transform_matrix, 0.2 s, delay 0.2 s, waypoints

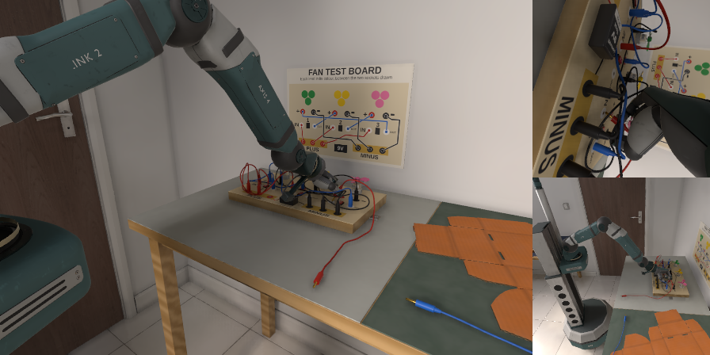R 710 -347 53, 27 -74 -61, 94 34 0, 0, tips 18 37 106, 18 56 108, 6 45 63. Base. Camera -124 -415 364, 90 30 -31, 31 -95 -3
matrix: -0.210 0.940 0.271 0.710 0.578 0.342 -0.741 -0.347 -0.789 0.001 -0.614 0.053; gripper: 0.000; thumb: 0.018 0.037 0.106; index: 0.018 0.056 0.108; middle: 0.006 0.045 0.063
base: 0.000 0.000 0.000

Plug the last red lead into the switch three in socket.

matrix: -0.214 0.938 0.273 0.709 0.579 0.347 -0.738 -0.347 -0.787 0.000 -0.617 0.056; thumb: 0.019 0.051 0.099; index: 0.021 0.043 0.099
base: 0.000 0.000 0.001
